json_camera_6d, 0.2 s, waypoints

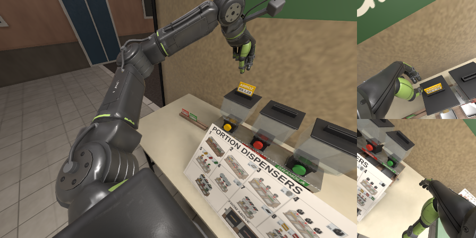R 428 270 131, -1 73 68, 73 -47 50, 96, tips 15 -26 115, 21 120 115, 4 120 116, -13 121 113, -28 116 93. L 256 -196 461, 24 76 60, -68 57 -46, 15, tips 15 -31 124, 24 -62 125, 6 -62 125, -10 -40 66, -22 -39 59. Base. Head 47 43. Camera 615, 0 -73 -68
{"right": {"position": [0.428, 0.270, 0.131], "rotation": [-0.689, -0.499, 0.527, 0.725, -0.468, 0.505], "gripper": 0.096, "thumb": [0.015, -0.026, 0.115], "index": [0.021, 0.120, 0.115], "middle": [0.004, 0.120, 0.116], "ring": [-0.013, 0.121, 0.113], "little": [-0.028, 0.116, 0.093]}, "left": {"position": [0.256, -0.196, 0.461], "rotation": [0.693, 0.295, -0.657, -0.678, 0.575, -0.458], "gripper": 0.015, "thumb": [0.015, -0.031, 0.124], "index": [0.024, -0.062, 0.125], "middle": [0.006, -0.062, 0.125], "ring": [-0.010, -0.040, 0.066], "little": [-0.022, -0.039, 0.059]}, "base": [0.000, 0.000, 0.000], "head": [0.818, 0.751]}

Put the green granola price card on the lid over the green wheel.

{"right": {"position": [0.428, 0.269, 0.131], "rotation": [-0.689, -0.497, 0.528, 0.725, -0.468, 0.505], "gripper": 0.096, "thumb": [0.015, -0.026, 0.115], "index": [0.021, 0.120, 0.115], "middle": [0.004, 0.120, 0.116], "ring": [-0.013, 0.121, 0.113], "little": [-0.029, 0.118, 0.091]}, "left": {"position": [0.207, -0.185, 0.547], "rotation": [0.693, 0.296, -0.657, -0.678, 0.576, -0.456], "gripper": 0.015, "thumb": [0.014, -0.031, 0.124], "index": [0.023, -0.062, 0.125], "middle": [0.006, -0.062, 0.125], "ring": [-0.010, -0.040, 0.066], "little": [-0.022, -0.039, 0.060]}, "base": [0.000, 0.000, 0.000], "head": [0.817, 0.751]}
